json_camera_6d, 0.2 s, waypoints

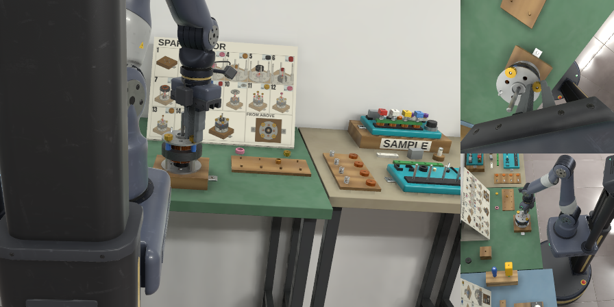R -81 -42 1046, -7 92 39, 75 30 -59, 18. Base. Camera 491, 7 -92 -38
{"arm": {"position": [-0.081, -0.042, 1.046], "rotation": [0.658, -0.247, 0.711, 0.750, 0.304, -0.588], "gripper": 0.018}, "base": [0.000, 0.000, 0.000]}

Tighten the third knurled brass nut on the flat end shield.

{"arm": {"position": [-0.082, -0.042, 1.046], "rotation": [0.921, -0.089, 0.380, 0.384, 0.382, -0.841], "gripper": 0.000}, "base": [0.000, 0.000, 0.000]}
